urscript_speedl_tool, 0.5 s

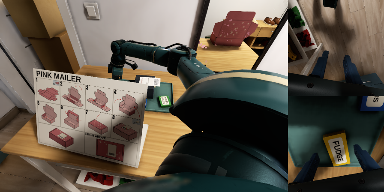R -154 447 590, -21 98 -3, 15 0 -99, 75. L -380 375 -62, 0 100 1, -64 1 -76, 33. Base. Head -50 42. Camera 1315, 0 67 74, 100 0 0

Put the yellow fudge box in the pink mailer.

speedl(in_tool([-0.001, -0.001, 0.084, 0.00, 0.00, 0.00]), a=5) # right
rq_move(80) # right
speedl(in_tool([0.000, 0.000, 0.000, 0.00, 0.00, 0.00]), a=5) # left
rq_move(178) # left
set_base([0.000, 0.000, 0.000])
set_head([0.00, 0.00])
